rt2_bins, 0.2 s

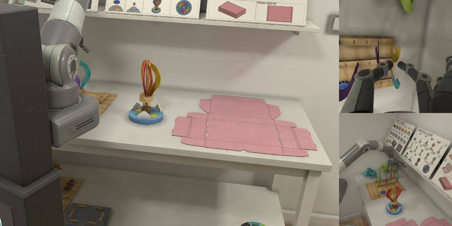R 611 478 152, 21 17 -96, 91 33 26, 11, tips 0 -18 176, 30 124 156, 0 16 178, -30 125 157. Base. Camera -609 -752 666, 80 45 -41, 51 -86 5

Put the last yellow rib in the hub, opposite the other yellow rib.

0 126 131 121 128 128 128 237 128 128 128 128 128 128 128 128 128 128 128 128 128 128 128
